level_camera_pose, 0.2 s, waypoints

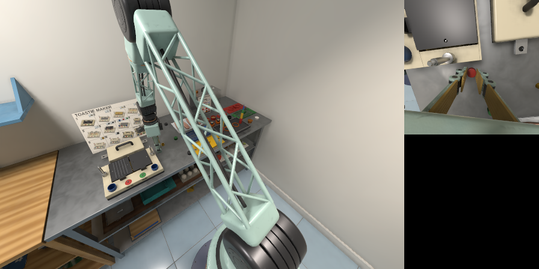R -316 712 685, 0 100 0, -33 0 94, 28. Base. Camera 743, 0 64 76, 100 0 0
R421678421500600500467500594028 B500500500

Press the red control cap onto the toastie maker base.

R421677421500600500467500594019
